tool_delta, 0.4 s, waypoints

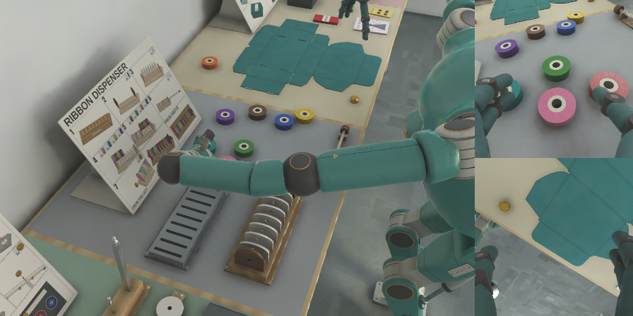R 367 766 1438, 0 100 0, -29 1 96, 126, tips 0 -75 146, 12 74 147, -12 74 147. L -44 901 983, 47 48 74, 79 15 -59, 91, tips 0 54 146, 12 -55 146, -12 -54 146. Base. Camera 1750, 0 68 73, 100 1 0

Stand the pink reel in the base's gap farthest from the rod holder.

R500500500m500500500 L464506531501500499501t500500500i500500500m500500500
